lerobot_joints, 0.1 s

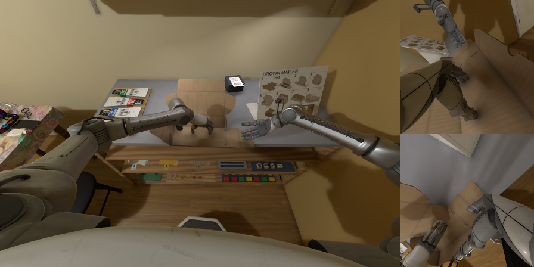R joints 42 60 -56 102 97 -51 116, 608 -179 922, -5 97 -24, 19 -23 -95, 104, tips 9 -10 133, 24 109 136, 7 113 135, -12 113 132. L joints 49 37 -65 94 69 -46 -26, 632 45 839, 12 -1 -99, -14 99 -2, 80, tips 11 -2 134, 24 -98 136, 7 -99 135, -12 -100 131. Torso joints 801. Base. Head 5 53. Camera 128 6 1492, 60 5 -80, 9 -100 0
{"right_j1.pos": 42.0, "right_j2.pos": 59.8, "right_j3.pos": -56.0, "right_j4.pos": 102.1, "right_j5.pos": 97.2, "right_j6.pos": -51.0, "right_j7.pos": 116.0, "right_grip.pos": 100, "right_thumb_x.pos": 8.7, "right_thumb_y.pos": -10.3, "right_thumb_z.pos": 132.8, "right_index_x.pos": 24.5, "right_index_y.pos": 109.3, "right_index_z.pos": 135.8, "right_middle_x.pos": 6.6, "right_middle_y.pos": 113.0, "right_middle_z.pos": 135.0, "right_ring_x.pos": -11.7, "right_ring_y.pos": 113.2, "right_ring_z.pos": 131.7, "left_j1.pos": 48.8, "left_j2.pos": 36.7, "left_j3.pos": -65.0, "left_j4.pos": 93.8, "left_j5.pos": 69.1, "left_j6.pos": -45.8, "left_j7.pos": -26.2, "left_grip.pos": 77, "left_thumb_x.pos": 10.7, "left_thumb_y.pos": -2.3, "left_thumb_z.pos": 134.2, "left_index_x.pos": 24.4, "left_index_y.pos": -97.9, "left_index_z.pos": 136.3, "left_middle_x.pos": 6.8, "left_middle_y.pos": -98.8, "left_middle_z.pos": 135.1, "left_ring_x.pos": -11.6, "left_ring_y.pos": -99.9, "left_ring_z.pos": 131.3, "t1.pos": 801.3, "forward.pos": 0.0, "left.pos": 0.0, "turn_left.pos": 0.0, "pan.pos": 5.1, "tilt.pos": 52.7}

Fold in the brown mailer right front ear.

{"right_j1.pos": 36.7, "right_j2.pos": 64.8, "right_j3.pos": -56.5, "right_j4.pos": 111.8, "right_j5.pos": 93.4, "right_j6.pos": -46.9, "right_j7.pos": 119.8, "right_grip.pos": 100, "right_thumb_x.pos": 8.5, "right_thumb_y.pos": -10.4, "right_thumb_z.pos": 132.8, "right_index_x.pos": 24.6, "right_index_y.pos": 112.3, "right_index_z.pos": 134.8, "right_middle_x.pos": 6.4, "right_middle_y.pos": 112.8, "right_middle_z.pos": 135.4, "right_ring_x.pos": -12.0, "right_ring_y.pos": 112.5, "right_ring_z.pos": 131.0, "left_j1.pos": 48.9, "left_j2.pos": 36.0, "left_j3.pos": -65.8, "left_j4.pos": 92.9, "left_j5.pos": 67.9, "left_j6.pos": -46.3, "left_j7.pos": -25.5, "left_grip.pos": 60, "left_thumb_x.pos": 11.2, "left_thumb_y.pos": -19.3, "left_thumb_z.pos": 134.1, "left_index_x.pos": 24.4, "left_index_y.pos": -91.4, "left_index_z.pos": 136.3, "left_middle_x.pos": 6.8, "left_middle_y.pos": -93.7, "left_middle_z.pos": 135.1, "left_ring_x.pos": -11.7, "left_ring_y.pos": -99.9, "left_ring_z.pos": 131.3, "t1.pos": 800.7, "forward.pos": 0.1, "left.pos": -0.1, "turn_left.pos": 0.0, "pan.pos": 5.2, "tilt.pos": 52.7}
